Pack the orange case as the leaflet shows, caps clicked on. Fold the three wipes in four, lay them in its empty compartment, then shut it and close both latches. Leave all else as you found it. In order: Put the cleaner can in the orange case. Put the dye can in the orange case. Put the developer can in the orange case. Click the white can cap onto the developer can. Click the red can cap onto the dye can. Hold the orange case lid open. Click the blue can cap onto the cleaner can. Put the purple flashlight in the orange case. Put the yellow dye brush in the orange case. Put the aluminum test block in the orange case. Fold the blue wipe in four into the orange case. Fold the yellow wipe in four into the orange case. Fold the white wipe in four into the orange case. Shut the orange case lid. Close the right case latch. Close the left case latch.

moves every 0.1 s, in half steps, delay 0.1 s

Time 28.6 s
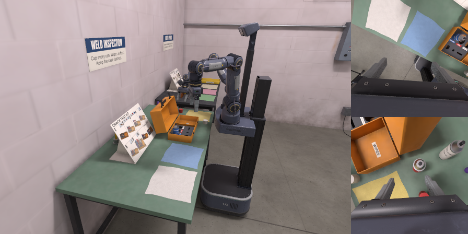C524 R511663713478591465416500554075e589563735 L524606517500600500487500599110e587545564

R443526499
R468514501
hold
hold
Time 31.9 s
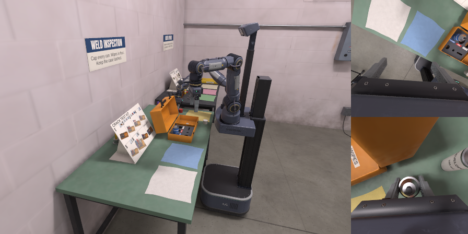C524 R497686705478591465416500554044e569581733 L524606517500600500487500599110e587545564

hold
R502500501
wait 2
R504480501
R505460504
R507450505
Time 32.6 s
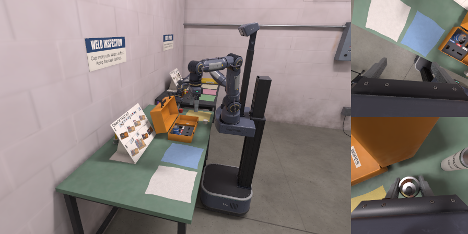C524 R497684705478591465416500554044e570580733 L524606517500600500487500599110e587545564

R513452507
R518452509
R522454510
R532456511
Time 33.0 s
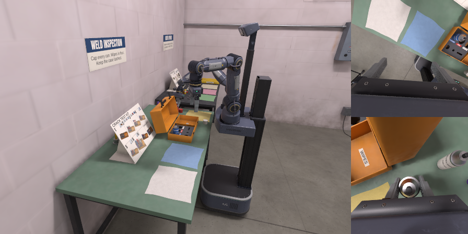C524 R500673707478591465416500554044e575573733 L524606517500600500487500599110e587545564

R540456512
R547458510
R552462508
R558464499
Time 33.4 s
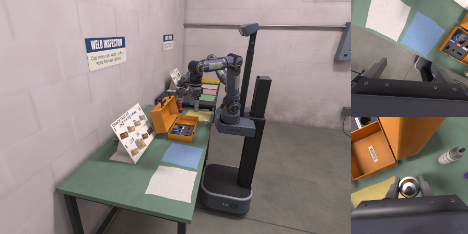C524 R509664709478591465416500554044e584566734 L524606517500600500487500599110e587545564

R558468487500502500500
R556474473500508500500
R550480460498516499500
R547484446498520499500
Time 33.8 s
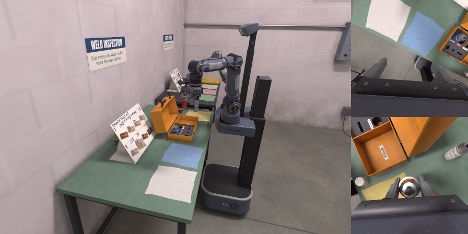C524 R519658707476591466417500556044e595557732 L524606517500600500487500599110e587545564

R542488434500520500500
R534492427501518498500
R526494422501518498500
R514496418
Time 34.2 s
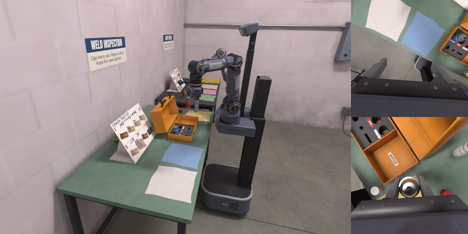C524 R529656691472591470428500569044e602551725 L524606517500600500487500599110e587545564

R502498416
R491502418
R481504415
R477506415
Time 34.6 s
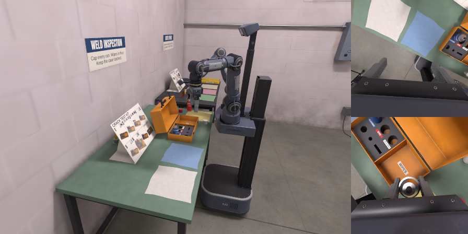C524 R529656675471591471430500571044e597549716 L524606517500600500487500599110e587545564

R475506415499502502500
R474504417
R474504417e463508432
R472506418e465512432
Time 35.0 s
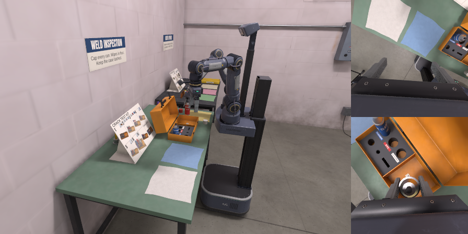C524 R522658654471591471430500572044e588550703 L524606517500600500487500599110e587545564

R471506420e466516435
R473506427e469520442
R473508433e471522445
R473510439e471524449
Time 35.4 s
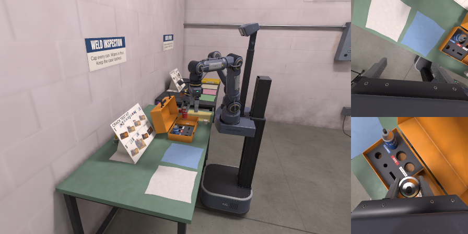C524 R516660636471591471430500572044e581553688 L524606517500600500487500599110e587545564

R474512442e472526452
R474512448e474526459
R474514455e475528462
R475514457e477528464
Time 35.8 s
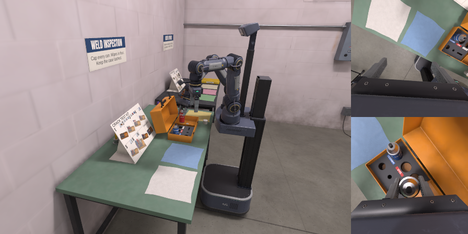C524 R510663625471591471430500572044e575558678 L524606517500600500487500599110e587545564

R475516462e477528469
R480514467e480526472
R482516472e482526474
R485516476e485524478
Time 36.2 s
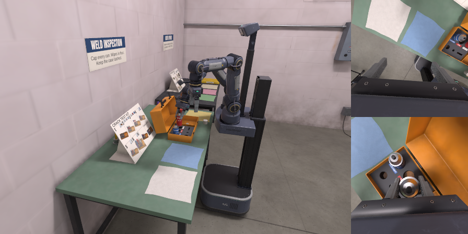C524 R504667615471591471430500572044e571564671 L524606517500600500487500599110e587545564

R488516481e486522480
R495514490
R499516496
R501516498
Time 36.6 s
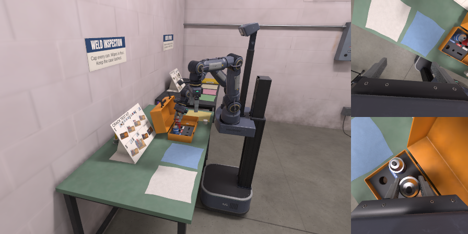C524 R502671611470591471430500572044e568569667 L524606517500600500487500599110e587545564

R502514501
R502508501
hold
hold
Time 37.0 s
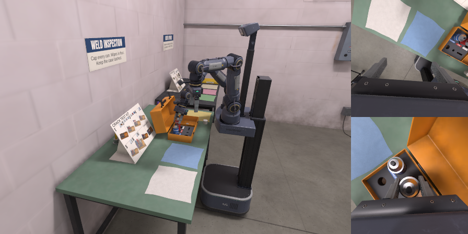C524 R501674611470591471430500572044e566571665 L524606517500600500487500599110e587545564

hold
R504504501
R504512501
R503516503
R501514503
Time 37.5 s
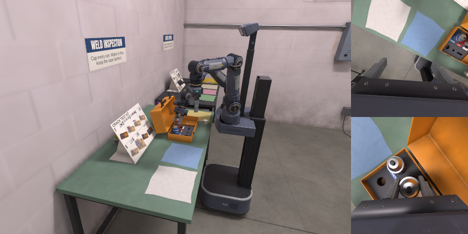C524 R501676611470591471430500572044e566571665 L524606517500600500487500599110e587545564

R502514501
R502516501
R504518501
R504518501
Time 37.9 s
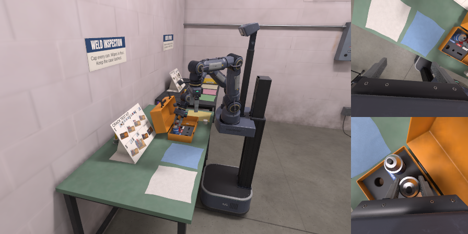C524 R501680611470591471430500572044e565574664 L524606517500600500487500599110e587545564

R504516501
R501514503
R501508503
hold
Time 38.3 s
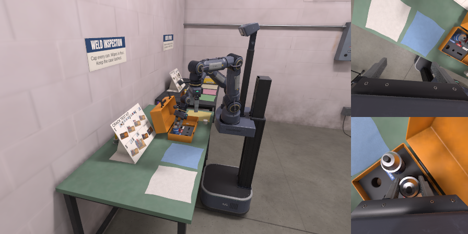C524 R501684611470591471430500572044e563576663 L524606517500600500487500599110e587545564

hold
R502498501500500500517
hold
hold
hold
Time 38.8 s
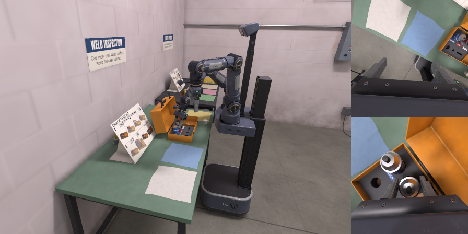C524 R501684611470591471430500572058e563576663 L524606517500600500487500599110e587545564

hold
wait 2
R510476508
R517454517
R522444523
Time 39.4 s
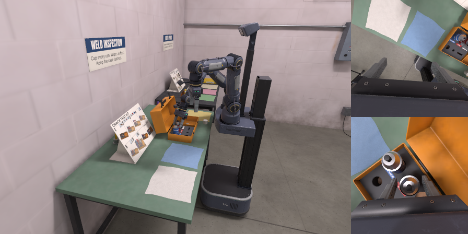C524 R502681612470591471430500572061e564575664 L524606517500600500487500599110e587545564

R524450523
R522452527
R524456534500500500503
R530458542
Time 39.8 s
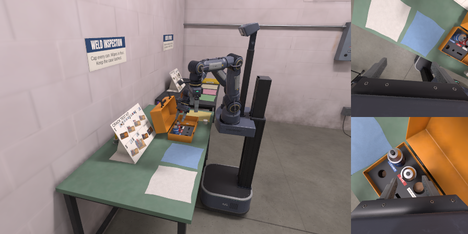C524 R507670617470591471430500572061e570565670 L524606517500600500487500599110e587545564

R533462550500500500505
R535466557
R536470561500500500507
R538472567
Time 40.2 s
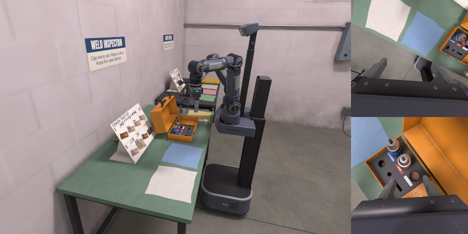C524 R513662629470591471430500572069e576557679 L524606517500600500487500599110e587545564

R538472571501500498503
R536476572
R532478577500498500504
R530482583500494500500
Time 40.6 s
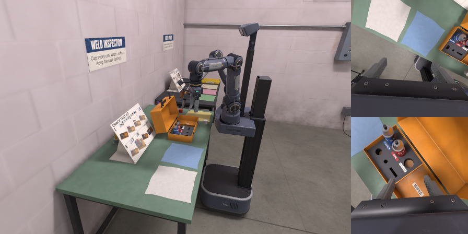C524 R520658642470591471430500572072e584551692 L524606517500600500487500599110e587545564

R527486584500490500504
R525490592500490500500
R522490593500490500504
R519492596501488498500
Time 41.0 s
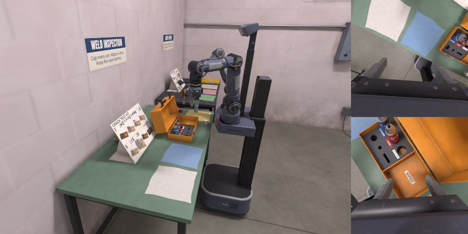C524 R526654663472591469425500567084e592549708 L524606517500600500487500599110e587545564

R513494596500488500505
R503496592500488500500
R498498595500488500507
R489500592500486500500
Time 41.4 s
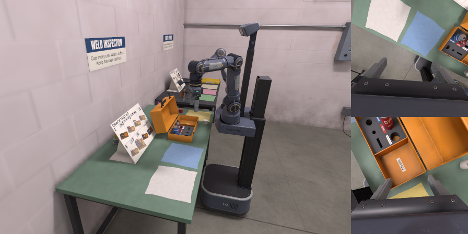C524 R527653684476591466420500559095e599550722 L524606517500600500487500599110e587545564

R479502588502482501507e489520530
R467504586502478501500e475528529
R459506581500478500508e465536532
R451510572500478500500
